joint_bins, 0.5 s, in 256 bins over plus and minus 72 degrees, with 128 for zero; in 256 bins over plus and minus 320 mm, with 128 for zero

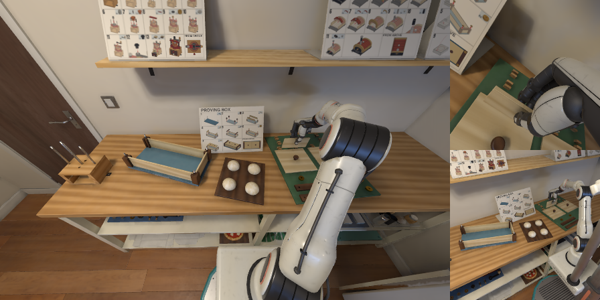R joints 30 35 77 16 49 -65, 728 -281 1015, -5 -1 -100, 99 10 -5, 3, tips 22 54 177, 34 79 178, 9 78 178, -14 60 80, -31 59 72. Torso joints 544. Base. Head 0 44. Camera 24 154 1615, 72 0 -70, 0 -100 0

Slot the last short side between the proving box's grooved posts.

128 128 128 128 128 128 0 128 128 128 128 128 128 128 128 128 128 128 128 128 128 128 128 127 188 128 128 128
